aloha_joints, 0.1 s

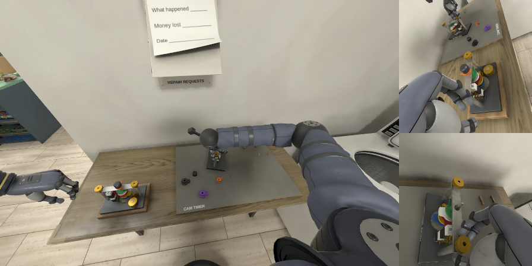R joints 77 47 -93 111 46 -100 121, 519 -265 984, -1 1 -100, 54 -84 -1, 27, tips 15 26 124, 25 68 126, 6 68 125, -10 43 56, -22 42 51. L joints 76 74 -83 94 123 -65 -68, 483 330 1043, 1 -7 -100, -20 98 -7, 18, tips 15 -30 124, 24 -63 126, 6 -63 125, -10 -40 66, -21 -39 60. Torso joints 789. Base. Camera 131 -29 1510, 71 -27 -65, -35 -94 0
[1.324, 1.286, -1.440, 1.643, 2.155, -1.141, -1.193, 0.19, 0.015, -0.030, 0.124, 0.024, -0.063, 0.126, 0.006, -0.063, 0.125, -0.010, -0.040, 0.066, -0.021, -0.039, 0.060, 1.342, 0.829, -1.630, 1.930, 0.808, -1.753, 2.113, 0.28, 0.015, 0.026, 0.124, 0.025, 0.068, 0.126, 0.006, 0.068, 0.125, -0.010, 0.043, 0.056, -0.022, 0.042, 0.051, 0.789, 0.000, 0.000, 0.000]

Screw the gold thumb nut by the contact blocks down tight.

[1.324, 1.285, -1.440, 1.642, 2.154, -1.141, -1.193, 0.19, 0.015, -0.030, 0.125, 0.024, -0.064, 0.126, 0.006, -0.064, 0.125, -0.010, -0.040, 0.066, -0.021, -0.039, 0.060, 1.379, 0.980, -1.696, 2.043, 0.705, -1.436, 1.728, 0.35, 0.015, 0.022, 0.124, 0.024, 0.071, 0.126, 0.006, 0.071, 0.125, -0.010, 0.042, 0.060, -0.021, 0.040, 0.054, 0.789, 0.000, 0.000, 0.000]
